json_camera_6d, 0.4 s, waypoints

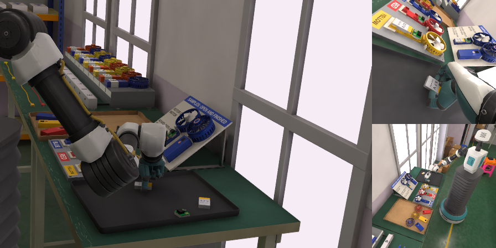R -123 190 1607, -9 95 28, -4 -29 96, 16, tips 17 23 106, 18 65 108, 7 43 71, -10 40 63, -21 40 57. Base. Camera 645, 9 -96 -28
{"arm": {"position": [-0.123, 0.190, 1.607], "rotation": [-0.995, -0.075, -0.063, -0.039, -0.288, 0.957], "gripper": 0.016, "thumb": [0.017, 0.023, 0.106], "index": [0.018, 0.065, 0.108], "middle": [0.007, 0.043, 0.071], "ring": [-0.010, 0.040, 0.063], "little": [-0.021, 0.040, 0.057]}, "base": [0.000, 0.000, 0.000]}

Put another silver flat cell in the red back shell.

{"arm": {"position": [-0.161, 0.132, 1.632], "rotation": [-0.988, -0.050, -0.147, -0.127, -0.287, 0.950], "gripper": 0.001, "thumb": [0.017, 0.026, 0.105], "index": [0.019, 0.059, 0.105], "middle": [0.007, 0.043, 0.066], "ring": [-0.010, 0.040, 0.059], "little": [-0.021, 0.041, 0.054]}, "base": [0.000, 0.000, 0.000]}
